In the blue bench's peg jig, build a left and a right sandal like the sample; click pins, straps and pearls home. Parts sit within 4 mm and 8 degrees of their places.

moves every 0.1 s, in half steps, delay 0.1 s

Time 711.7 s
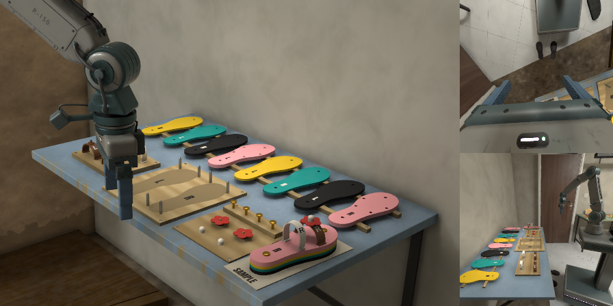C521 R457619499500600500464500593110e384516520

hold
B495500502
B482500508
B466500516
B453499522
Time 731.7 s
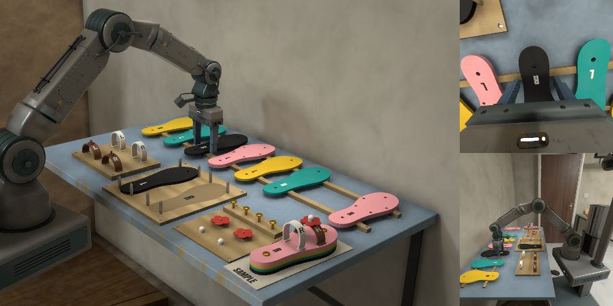C521 R487673705500600499438501578071e429576652

hold
hold
R500500500500498500477
hold
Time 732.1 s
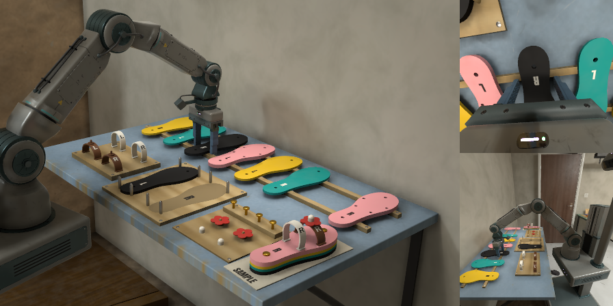C521 R487674705500600500438501578071e429576652

R500500500500500500500
hold
R500498500
R501486498
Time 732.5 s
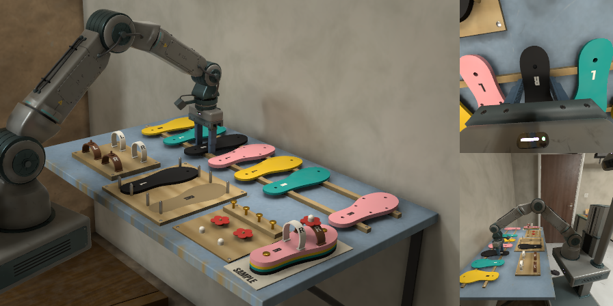C521 R487674705500600500437501578053e429576652

R500472494500500500494
R495460465
R490458431
R486464404
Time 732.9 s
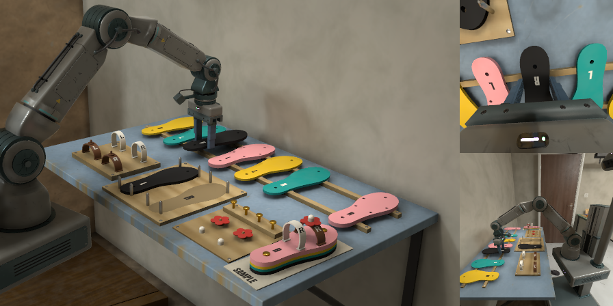C521 R487669702500600499437501578053e427573649

R482476392
R481486388
R482488386
R482492386
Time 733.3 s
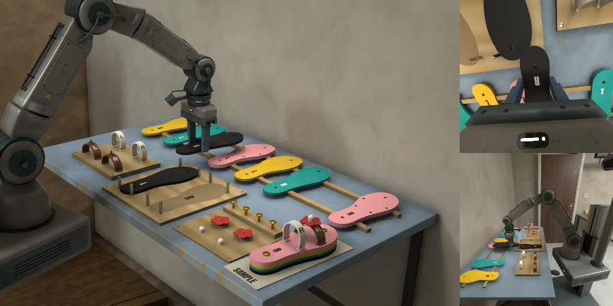C521 R483663680500600500438500578053e420561636

R482494386
R481494388
R483494389
R482496386
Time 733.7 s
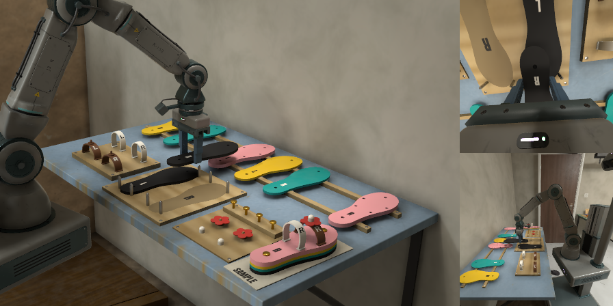C521 R479662656500600500438500578053e413554623

R482498386
R481498388
R484500393
R487504409
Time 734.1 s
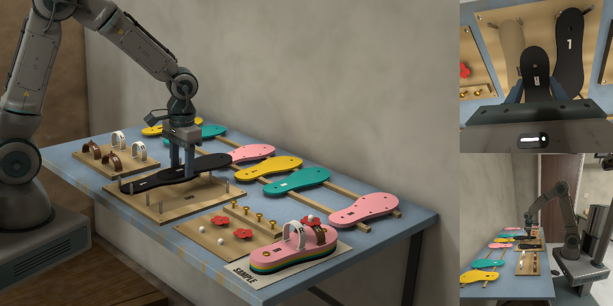C521 R474661632500600500438500578053e406550614

R488506428
R491508451
R496508469
R498506487
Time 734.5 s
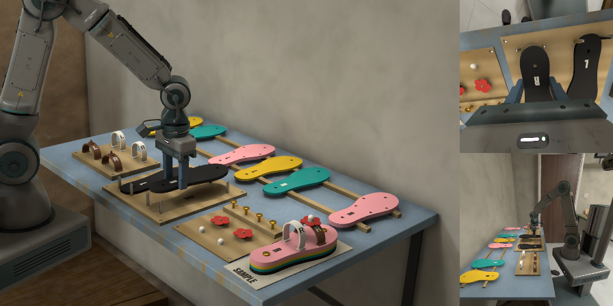C521 R472663615500600500438500578053e403549609

R499504496
hold
hold
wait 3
R500504500
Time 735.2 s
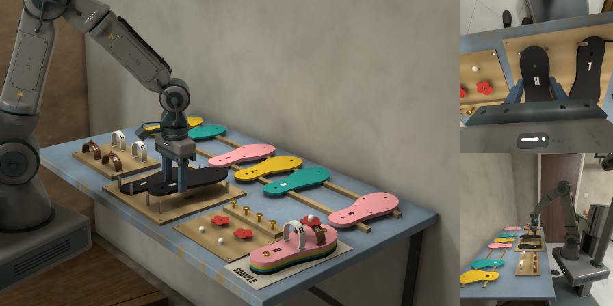C521 R471664614500600500438500578053e404549609

R500508500
R500516500498498499500
R500524500
R500532500
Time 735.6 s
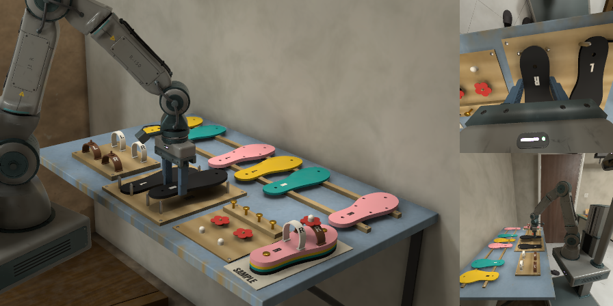C521 R472666614500600499437501578053e405549610

R500536500
R500530500
R500520500
R500510500
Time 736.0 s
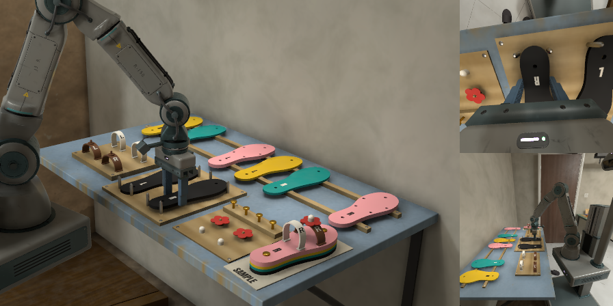C521 R472673614500600499437501578053e410551611

R500506500500500500512
hold
hold
hold
